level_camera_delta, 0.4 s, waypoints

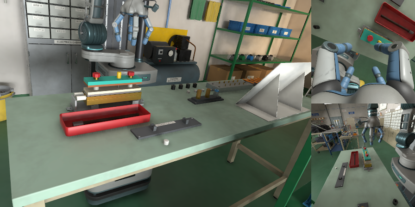R -82 133 950, 0 100 0, -98 0 -22, 89, tips 0 -54 157, 54 0 157, 0 54 157, -54 0 158. Base. Camera 404, 6 40 92, 99 -14 0

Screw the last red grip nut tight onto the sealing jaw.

done
